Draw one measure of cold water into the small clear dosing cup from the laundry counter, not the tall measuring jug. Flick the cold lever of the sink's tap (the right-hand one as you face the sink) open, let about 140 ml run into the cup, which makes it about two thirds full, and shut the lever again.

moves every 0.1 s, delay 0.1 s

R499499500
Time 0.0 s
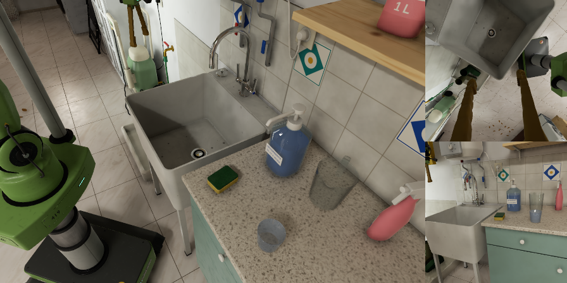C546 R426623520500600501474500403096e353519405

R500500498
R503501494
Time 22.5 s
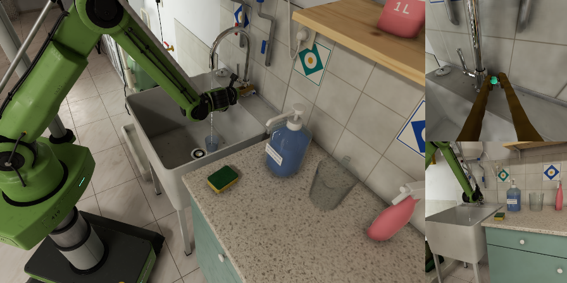C546 R543678520555531577583477450011e426557432

hold
hold
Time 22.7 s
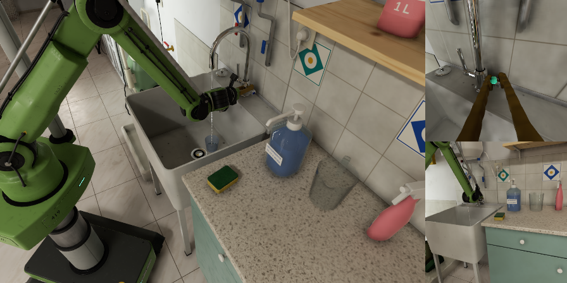C546 R543678520555531577583477450011e426557432

hold
hold
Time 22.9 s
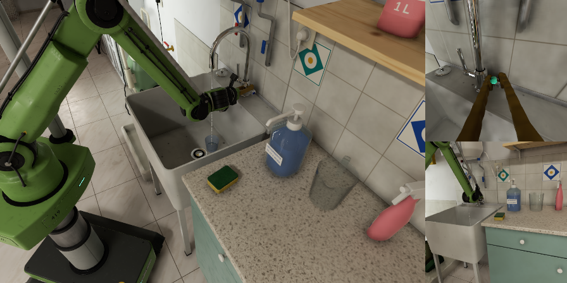C546 R543678520555531577583477450011e426557432

hold
hold
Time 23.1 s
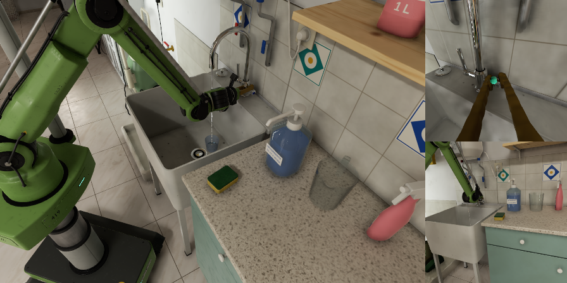C546 R543678520555531577583477450011e426557432

hold
hold
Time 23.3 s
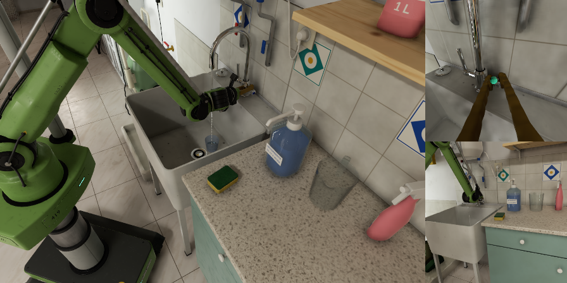C546 R543678520555531577583477450011e426557432

hold
hold
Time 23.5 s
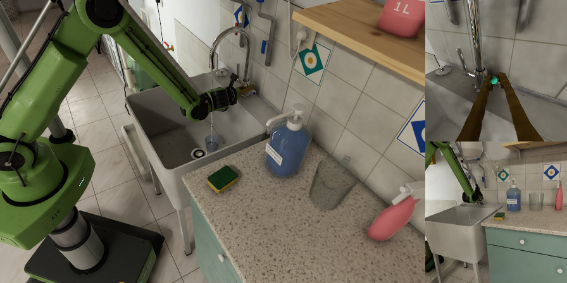C546 R543678520555531577583477450011e426557432

hold
hold
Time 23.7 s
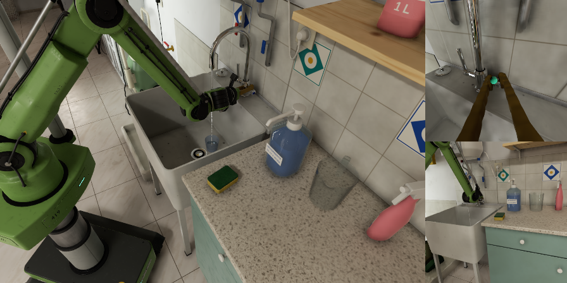C546 R543678520555531577583477450011e426557432

hold
hold
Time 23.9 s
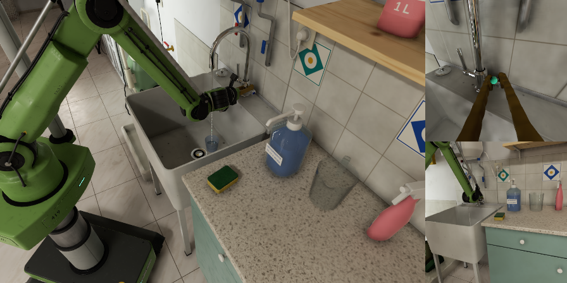C546 R543678520555531577583477450011e426557432

hold
hold
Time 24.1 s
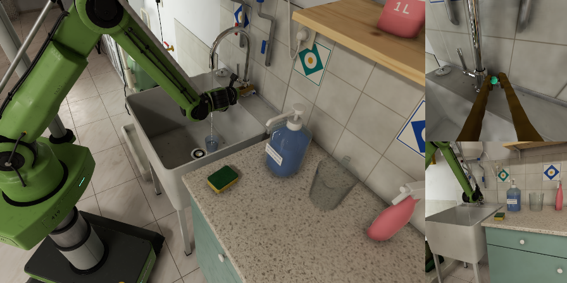C546 R543678520555531577583477450011e426557432

hold
hold
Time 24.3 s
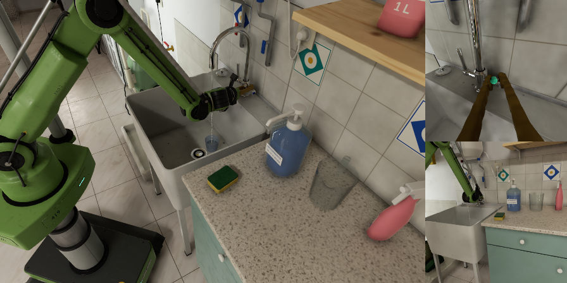C546 R543678520555531577583477450011e426557432

hold
hold
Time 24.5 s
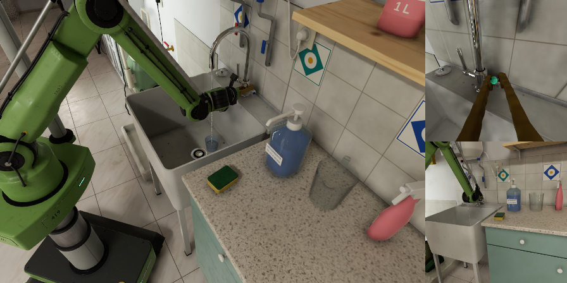C546 R543678520555531577583477450011e426557432

hold
hold
